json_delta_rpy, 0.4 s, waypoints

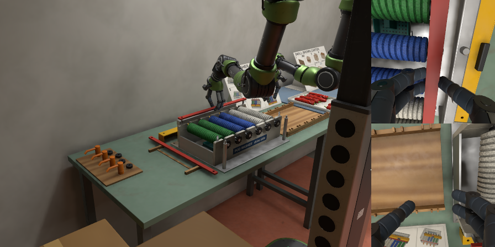R 461 -300 163, 0 0 -100, 0 100 0, 53, tips 0 -35 145, 12 35 147, -12 35 147. L 577 -3 150, -2 1 -100, 100 0 -2, 12, tips 0 14 144, 12 -16 146, -12 -16 146. Base. Camera -531 1125 719, 70 -60 -39, -65 -76 0

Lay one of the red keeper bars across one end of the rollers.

{"right": {"position": {"x": -0.1, "y": -0.1, "z": 0.0}, "thumb": {"thumb_x": 0.0, "thumb_y": -0.3, "thumb_z": 0.0}}, "left": {"position": {"x": 0.2, "y": -0.2, "z": -12.3}, "grip": 0.00, "thumb": {"thumb_x": 0.0, "thumb_y": -25.1, "thumb_z": -13.0}, "index": {"index_x": 0.0, "index_y": 24.9, "index_z": -12.0}, "middle": {"middle_x": 0.0, "middle_y": 24.9, "middle_z": -12.0}}, "base": {"forward": -0.1, "left": -0.2, "turn_left": 0.0}}
